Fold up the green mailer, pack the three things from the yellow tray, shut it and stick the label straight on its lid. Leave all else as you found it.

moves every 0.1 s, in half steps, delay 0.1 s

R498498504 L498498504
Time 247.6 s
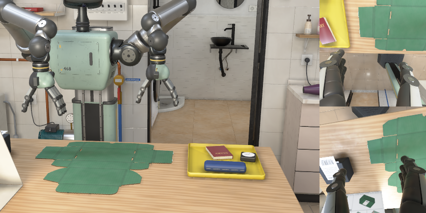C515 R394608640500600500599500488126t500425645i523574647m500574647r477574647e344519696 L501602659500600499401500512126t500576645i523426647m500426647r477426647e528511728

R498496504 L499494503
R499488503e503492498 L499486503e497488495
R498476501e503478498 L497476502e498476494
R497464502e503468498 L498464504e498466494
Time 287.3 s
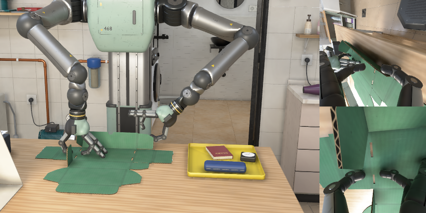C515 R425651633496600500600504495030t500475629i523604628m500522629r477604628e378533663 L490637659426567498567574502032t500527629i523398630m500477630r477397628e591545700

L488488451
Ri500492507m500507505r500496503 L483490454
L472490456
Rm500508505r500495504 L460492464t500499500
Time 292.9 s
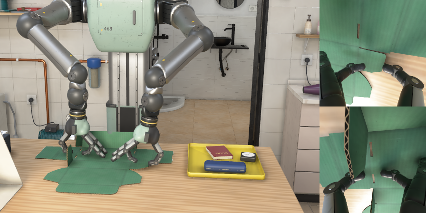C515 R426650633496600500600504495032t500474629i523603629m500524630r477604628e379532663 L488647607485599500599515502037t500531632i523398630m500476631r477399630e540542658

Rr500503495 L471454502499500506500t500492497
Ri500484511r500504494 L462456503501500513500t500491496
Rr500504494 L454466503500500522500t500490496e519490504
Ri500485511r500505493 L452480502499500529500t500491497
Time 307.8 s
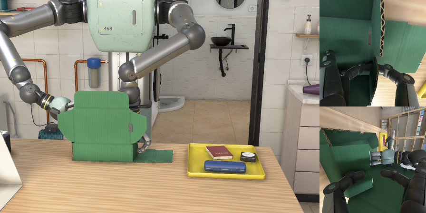C515 R434619637590543496543410499032t500475629i523603629m500524630r477603629e334542695 L482647628510599497599490494000t500511629i523409638m500494631r477414640e532540655

R464538499500502493500t500493501
R476540499t500495501
R487544499
R499542498
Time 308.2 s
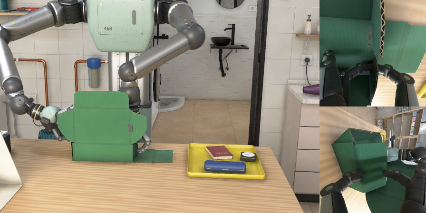C515 R426627637592538496538407498040t500469628i523603629m500528631r477603629e334547697 L482647628510599497599490494000t500511629i523409638m500494631r477414640e533540656

R506534498500500504500
R508520497502500518500t500501501
R508510497501500531500i500499501m500493498r500499501
R508504497501500535500t500502500i500497502m500493498r500496504
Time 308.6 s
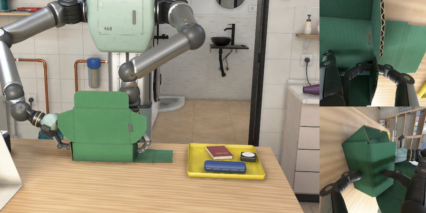C515 R426634637590543496543410498044t500467629i523603629m500529630r477603629e337549695 L482647628510599497599490494000t500511629i523409638m500494631r477414640e533540655

R506504498502500537500i500497503r500495504e506456472
R506504498502500537500t500504498m500493499
R506506498502500537500t500502500i500503498m500503502r500503497
R504510500502500537500t500501500m500505502r500505496
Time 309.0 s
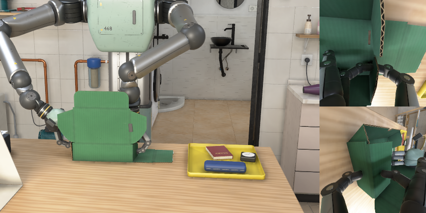C515 R427635637576565496565424497037t500469629i523600631m500524629r477598633e337540690 L482647628510599497599490494000t500511629i523409638m500494631r477414640e532540655

R503512498504498536500
R504512500502498522500m500503503
R504512500501500509500i500502498m500503505 L504536502502496477500
hold
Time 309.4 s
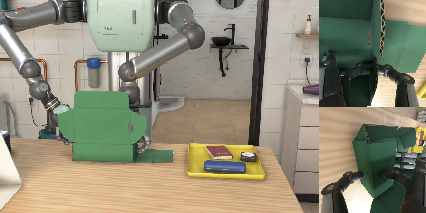C515 R427635637560580497580440497040t500470629i523601631m500528627r477603629e341535685 L481647628510599497599490494000t500511629i523409638m500494631r477414640e532540655

Rm500503506
R504512500503500505500m500502507
R507516500504500517500m500502507
R510520501503500531500m500502507
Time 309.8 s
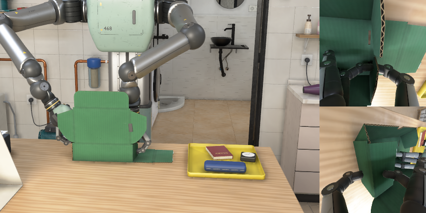C515 R427635637559581497581441496040t500470629i523601631m500529628r477603629e341534684 L481647628510599496599490494000t500511629i523409638m500494631r477414640e532540656

R512524500503500538500m500502508
R510528501503500538500m500503509e564484447 L504536502
R507530500503500527500m500505511
R503532501504500514500m500507513
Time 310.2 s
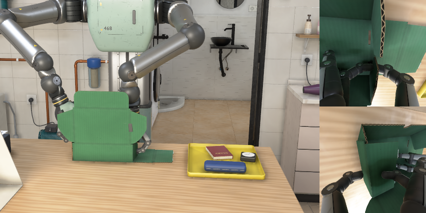C515 R428635637540592497592460496037t500470629i523601631m500525624r477603629e349529677 L481647628510599496599490494000t500511629i523409638m500494631r477414640e532540655

Rm500510515
Rm500512516
L504534502
Rm500512515 L502526499501496487500
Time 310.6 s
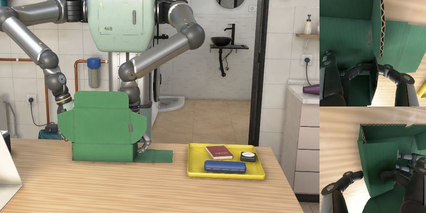C515 R428635637536593498593464497035t500470629i523601631m500523624r477603629e351528675 L481647628510599496599490494000t500511629i523409638m500494631r477414640e532540655

Rm500513515 L501516497500496496500
L500504493498496501500
L501494490497496507500r500504502
Rm500512514 L500486488496498512500
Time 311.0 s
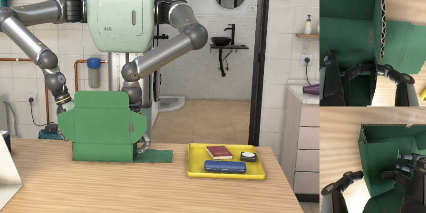C515 R428635637537593498593463497036t500470629i523601631m500525625r477603629e350528676 L481647628505600496600495494000t500511629i523411640m500495631r477417642e536541656

L501480490495498515500r500504502
L503484493496498509500
Lm500528475r500502502
hold
